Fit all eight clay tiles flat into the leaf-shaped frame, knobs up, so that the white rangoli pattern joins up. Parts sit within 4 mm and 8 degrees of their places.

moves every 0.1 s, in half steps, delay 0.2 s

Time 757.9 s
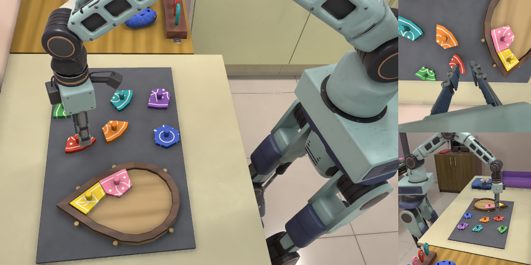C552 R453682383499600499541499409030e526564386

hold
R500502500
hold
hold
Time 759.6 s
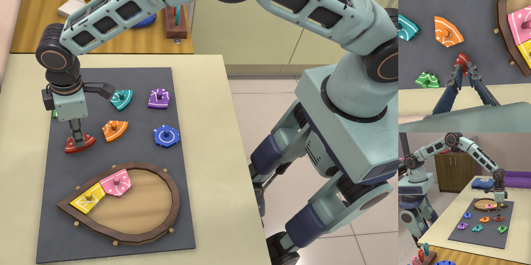C552 R449693386500600500534500406014e521573387

R501484498
R506470494500498500500
R522450478500496500500
R541438459500494500500
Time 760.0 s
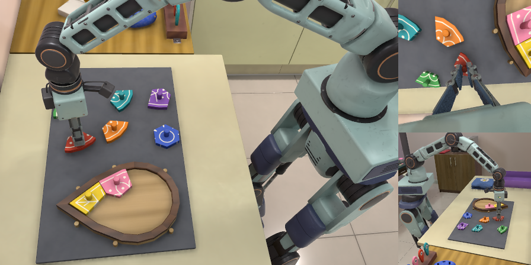C552 R449692386499600500534500406014e522572387

R563446437500490500500
R578466423499486497500
R587484417499486497500
R589494413501486498500
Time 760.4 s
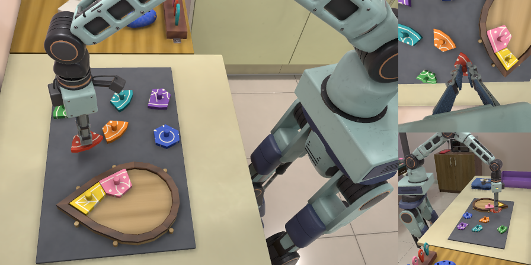C552 R458680378498600499539500408014e530559383

R590500412501486498500
R589502413501486498500
R588504415498486499500
R583506419498488499500
